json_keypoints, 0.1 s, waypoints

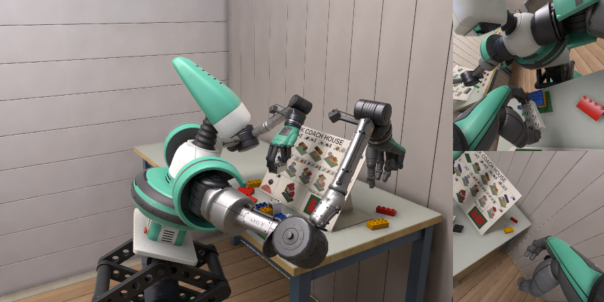R 524 -310 1030, 0 1 -100, 80 60 0, 44, tips 15 17 124, 24 77 125, 6 77 125, -10 40 66, -22 39 60. L 397 93 943, 0 1 -100, 78 63 1, 58, tips 15 -11 124, 24 -84 125, 7 -84 125, -10 -44 56, -22 -42 51. Base. Camera -50 -1238 1426, 19 94 -30, 98 -20 -1
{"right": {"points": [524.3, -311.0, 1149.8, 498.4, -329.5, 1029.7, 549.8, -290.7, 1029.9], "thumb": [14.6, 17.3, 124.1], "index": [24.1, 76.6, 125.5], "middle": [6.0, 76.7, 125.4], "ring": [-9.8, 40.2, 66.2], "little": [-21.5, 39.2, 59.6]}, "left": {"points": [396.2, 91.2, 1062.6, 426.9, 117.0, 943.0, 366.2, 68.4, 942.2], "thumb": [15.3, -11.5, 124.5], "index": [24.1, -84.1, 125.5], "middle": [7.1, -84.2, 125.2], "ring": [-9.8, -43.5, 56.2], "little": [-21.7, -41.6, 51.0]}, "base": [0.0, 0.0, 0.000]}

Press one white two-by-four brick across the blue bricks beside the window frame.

{"right": {"points": [524.0, -311.1, 1150.0, 498.6, -329.5, 1029.7, 550.3, -290.9, 1030.2], "thumb": [14.5, 17.6, 124.0], "index": [24.1, 76.7, 125.4], "ring": [-9.9, 40.7, 65.4], "little": [-21.1, 38.6, 59.4]}, "left": {"points": [380.4, 68.9, 1066.6, 407.5, 85.1, 946.7, 352.5, 55.3, 946.5], "thumb": [17.1, -41.5, 118.5], "index": [22.8, -69.0, 124.3], "middle": [5.8, -68.2, 122.2], "ring": [-9.9, -43.7, 56.2], "little": [-21.1, -41.3, 50.8]}, "base": [0.1, -0.1, 0.000]}
